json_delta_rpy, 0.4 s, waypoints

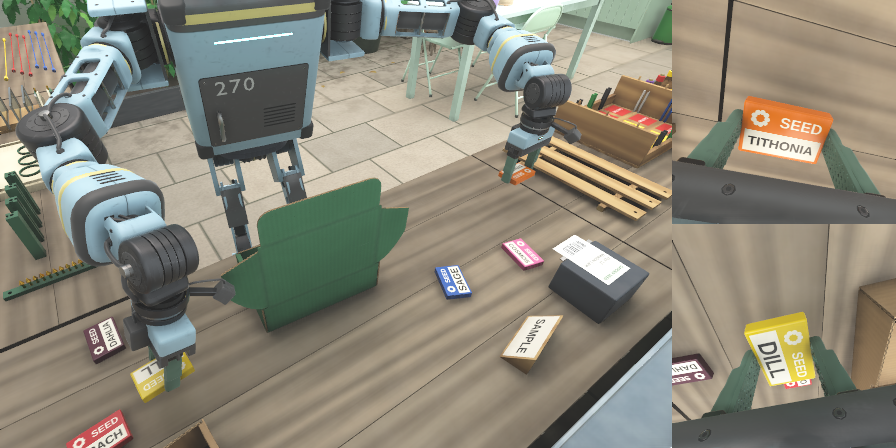R 661 -311 86, 8 -25 -96, 96 29 0, 51. L 460 557 82, 0 0 -100, 19 -98 0, 77. Base. Camera 1037 -188 634, -69 29 -66, 39 92 0

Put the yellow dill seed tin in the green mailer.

{"right": {"position": {"x": -108.4, "y": 14.5, "z": 52.1}, "rotation": {"roll": -0.1, "pitch": 0.1, "yaw": 23.5}, "grip": 0.38}, "left": {"position": {"x": 0.0, "y": -0.2, "z": 0.2}, "rotation": {"roll": 0.0, "pitch": -0.1, "yaw": 0.0}, "grip": 0.61}}
